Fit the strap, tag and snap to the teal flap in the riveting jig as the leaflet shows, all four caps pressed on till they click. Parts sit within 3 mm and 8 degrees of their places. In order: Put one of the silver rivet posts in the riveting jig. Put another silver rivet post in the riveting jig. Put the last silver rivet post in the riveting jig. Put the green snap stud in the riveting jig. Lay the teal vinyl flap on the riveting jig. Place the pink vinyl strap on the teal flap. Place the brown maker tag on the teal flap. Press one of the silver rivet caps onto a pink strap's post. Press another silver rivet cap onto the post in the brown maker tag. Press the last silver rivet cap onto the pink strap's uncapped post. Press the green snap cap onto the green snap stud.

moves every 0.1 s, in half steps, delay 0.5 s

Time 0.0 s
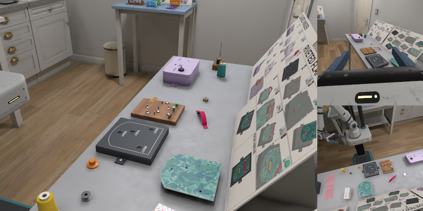C530 R413552380576507565564474428110e361468388

hold
R511506512499494510500
R528514528498484524500
R544522544493476536500
R553526552490472543500
R557528555486472547500
R561528557484474548500
R564530560479478547500
R568532562473480546500
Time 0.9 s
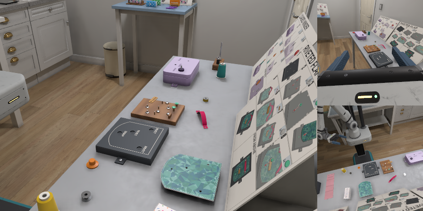C530 R418555385568519571574483435110e364466392

R571532563469486543500
R575532563467490540500
R577532562467496535500
R579532561468502528500
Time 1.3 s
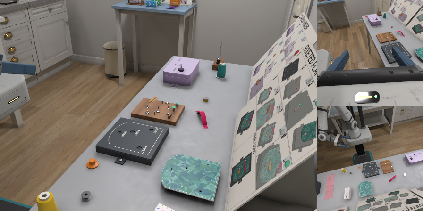C530 R430561396543546578587503451110e371464402

R582530561466508522500
R582530561468512516500
R583528560470516513500
R585528559472520507500
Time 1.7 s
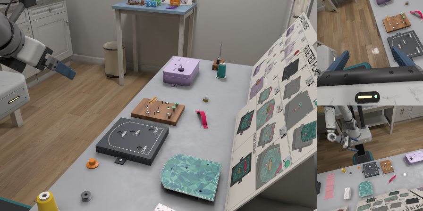C530 R445568409519571567588517456110e377463410

R586528561476524502500
R586526561477526497500
R588528560481528495500
R588528560485528490500
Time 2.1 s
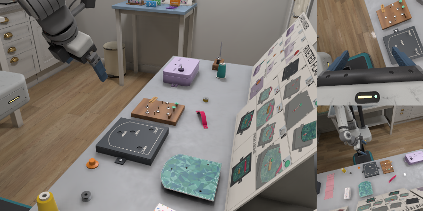C530 R461574421513587548582517446110e385465417

R586536561491524492500
R580546558494516494500
R565550548496508498500
R548546535
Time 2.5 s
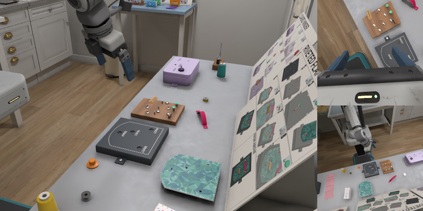C530 R479579433520593530572507431110e394467424

R528532521
hold
hold
hold
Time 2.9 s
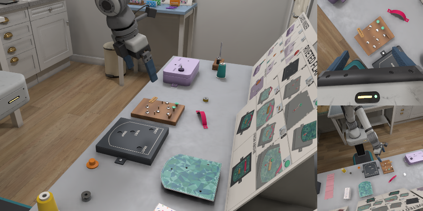C530 R495588445527594522563500423110e406474430

hold
R489512509500500500460
R479526516499502503460
R481544515499502503460
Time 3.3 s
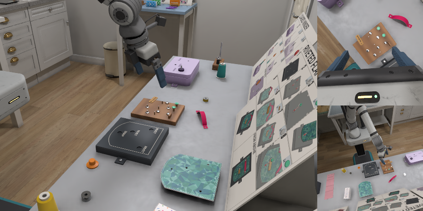C530 R498592448527594522563500423110e410477431

R494554506498502501460
R499562498500500500460
R500560500500500500460
R500556500500500500460
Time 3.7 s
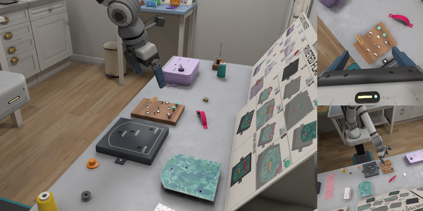C530 R496594449527594522563500422106e411477432

R500548500500500500460
R499528498499500498460
R499510498499500498467
hold
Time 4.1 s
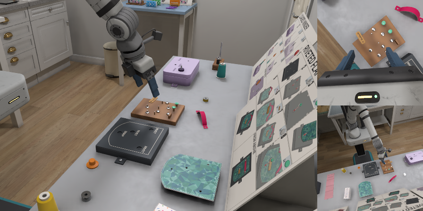C530 R495606450526594521562500422070e417482433

hold
hold
R499504503
R499510505
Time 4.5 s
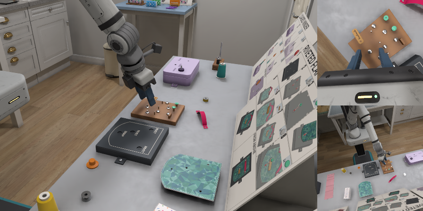C530 R495612450527594521562500422034e420485433

R500514504
R501514502
R500512500
R500512500
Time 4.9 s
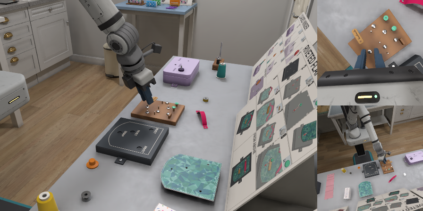C530 R495613450527594521562500422019e420485433

hold
hold
hold
R500500500500500500480
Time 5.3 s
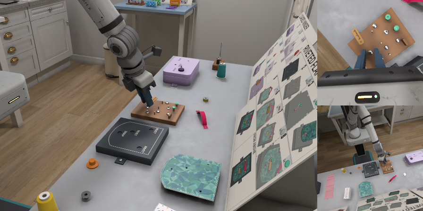C530 R495615450527594521562500422019e422486434

R500500500
hold
hold
hold
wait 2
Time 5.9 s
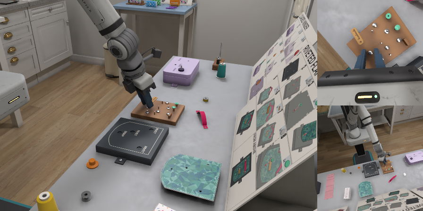C530 R495616450527594521562500422019e423487434

hold
hold
hold
R500484500
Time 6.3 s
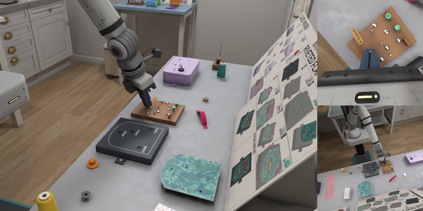C530 R495616450527594521562500422002e423487434

R500470496
R504468467
R508478433
R513490407500502500500
R515496394500504500500
R515500390
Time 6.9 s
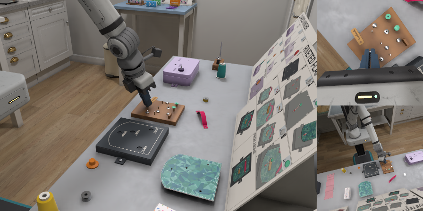C530 R495614450527594521562499422002e421486434

R514502393500504500500
R511508415
R506514443
R503512473
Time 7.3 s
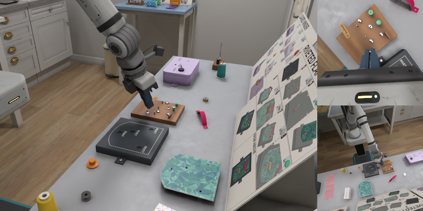C530 R498611434527594521561500421002e421485425

hold
hold
hold
hold
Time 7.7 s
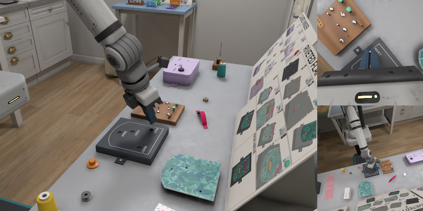C530 R500612417528594521560500420002e422488416

R498502501
R494504501
R496506500
R497506499
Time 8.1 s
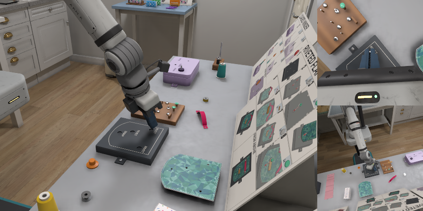C530 R500613415528594520560500420002e423488415

R500506500
R500508500
hold
hold
hold
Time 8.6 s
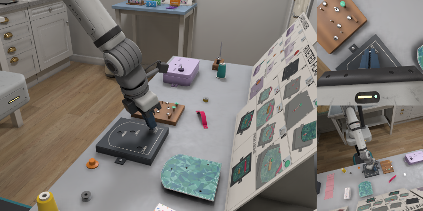C530 R500614416528594521560500420002e423488415

R498500501500500500514
R498500501500500500511
hold
hold
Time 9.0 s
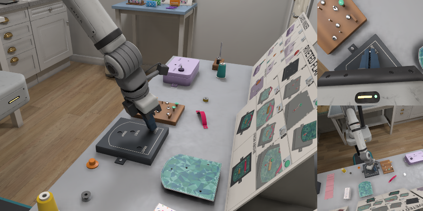C530 R500615415528594521560500420002e424489415

hold
hold
R500486504
R497476515500498500500
R493478543500494500500
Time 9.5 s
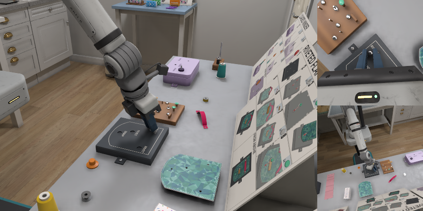C530 R499615416528594521560500420013e424489415

R488490571500488500500
R485498594498484501500
R484498600498484501500
R484502585500486500500
R490506559501490502500
R494506529
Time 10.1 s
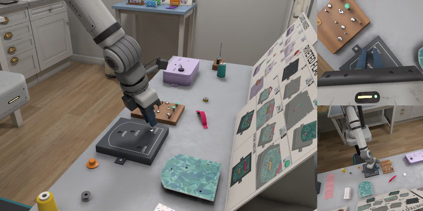C530 R498612421527594521562500422013e422486419

hold
hold
R500500500
hold
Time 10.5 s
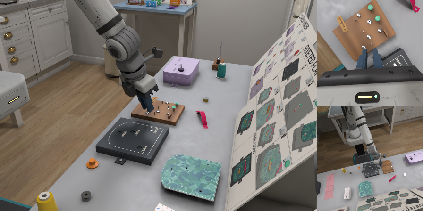C530 R495612439525594523570499429013e421485427

R503502501
R503506501
R503510501
R501510502
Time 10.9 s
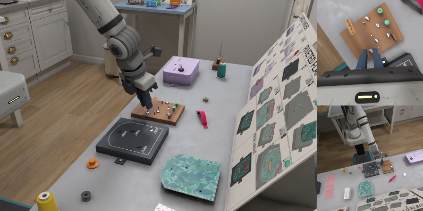C530 R495612441523594524571500429013e421485428

R500510500
R500512500
R500510500
hold
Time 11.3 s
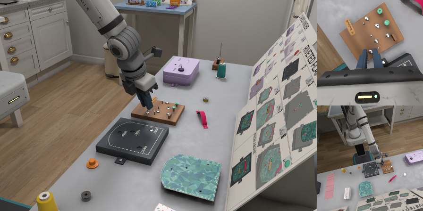C530 R495613442523594524571500429013e422486428

hold
R499500498500500500486
hold
R500500500
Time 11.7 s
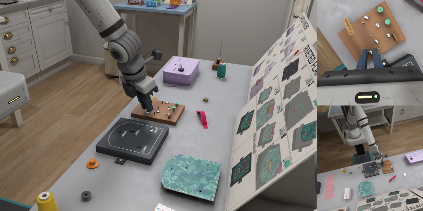C530 R496616442523594524571500429013e423488428

hold
hold
hold
R500484500
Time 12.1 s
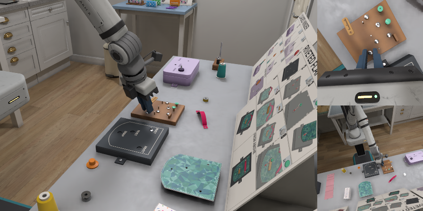C530 R496616441523594524571500429006e424488428

R499470494501500497500
R498468464501506497500
R494480430500512500500
R494492402500516500500
R493498391498518501500
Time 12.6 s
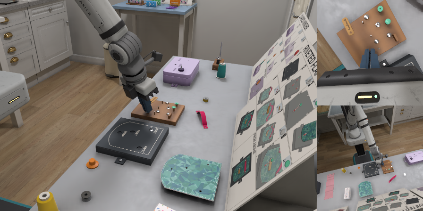C530 R496615442523594524571500429002e423487428

R492500387498520501500
R492500387500522500500
R492500387500522500500
R493500391499520498500
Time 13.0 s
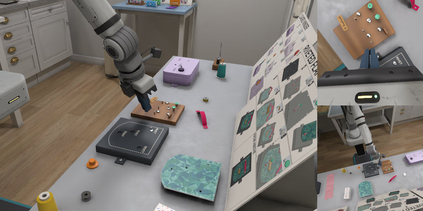C530 R495611430526594522566500425002e420484422

R495508415498514501500
R495518443498510501500
R498516473
R499506491500502500500
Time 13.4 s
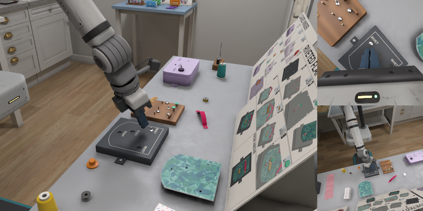C530 R494611407529594519554500416002e418484412

hold
hold
hold
R498502501
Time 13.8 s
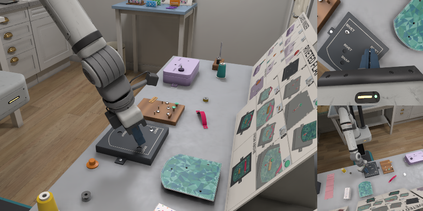C530 R493613394530594516547500412002e418486405

R495502503
R497504502
R498504501
R500506500
R500508500
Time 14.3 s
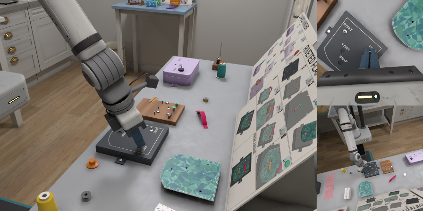C530 R493613394530594516547500412002e419487405

hold
hold
hold
R500500500500500500514
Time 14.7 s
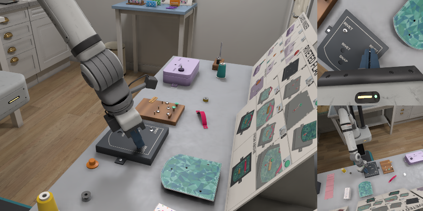C530 R492614394530594516548500412002e419487405

R500500500500500500512
hold
hold
hold
hold
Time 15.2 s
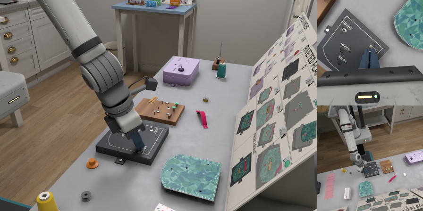C530 R492615394530594516548500412002e419487405

R504490514498492501503
R509482532496482500500
R518484559495464503500
R524494581494450506500
R529500594491442508500
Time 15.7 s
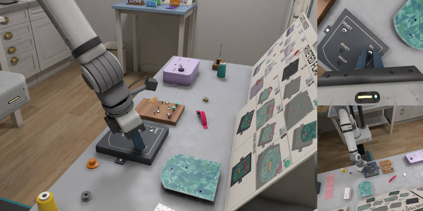C530 R492615394530594516548500412014e419487405

R530500596488440507500
R529498594488440507500
R529500594486442508500
R531502593485442506500
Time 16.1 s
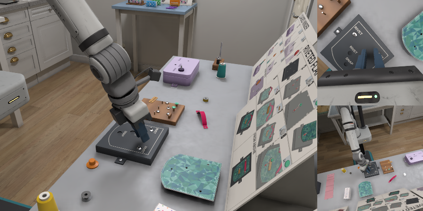C530 R495613405524595519566498425017e421487410

R532500595482442506500
R531498593481442504500
R531500590480446505500
R528504576481454504500
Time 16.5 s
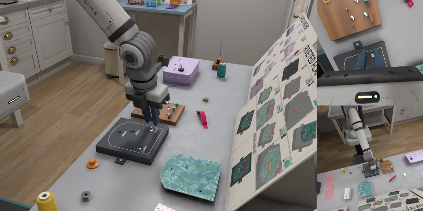C530 R501613423511598517591498458017e427492421

R520506558486466504500
R511504531492482502500
R504500511497494499500
hold
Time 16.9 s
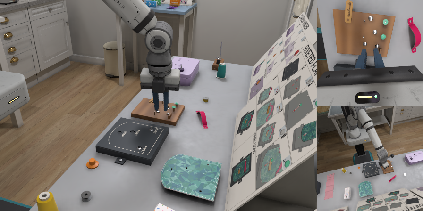C530 R508613442502600507600498497017e432498434

hold
R505502497
R510504494
R510508494
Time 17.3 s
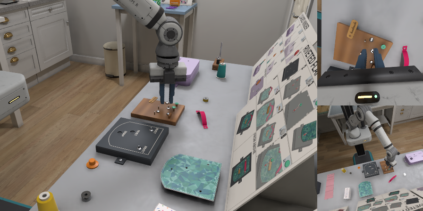C530 R511614450500600499599500513017e435502440

R505510497
R500512500
R500510500
R500508500
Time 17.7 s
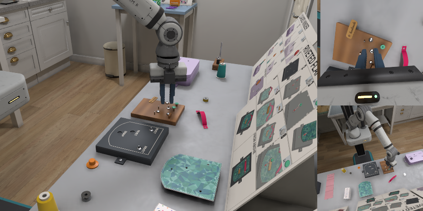C530 R512614449500600500599500513017e435502439

hold
hold
R498498501500500500483
hold
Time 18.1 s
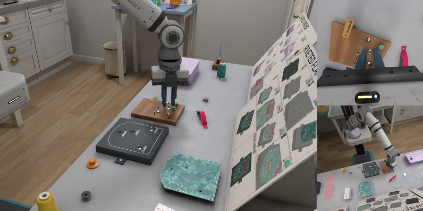C530 R512616449500600500599500513017e436504439

hold
hold
hold
hold
hold
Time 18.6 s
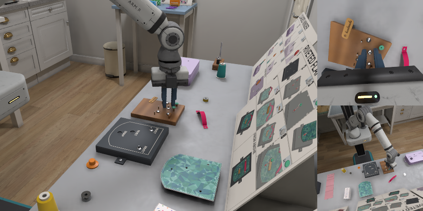C530 R512617449500600500599500513014e436504439

hold
R500484500
R497472495
R480470473500502500500
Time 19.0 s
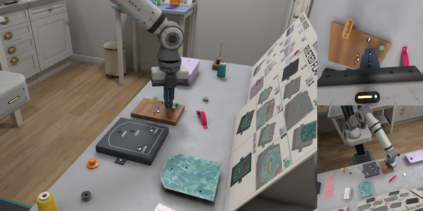C530 R512617449500600500599500513002e436504439

R460480447500504500500
R445490425500504500500
R439496418500504500500
R434500413500506500500
R434500413498506501500
R434500413498506501500
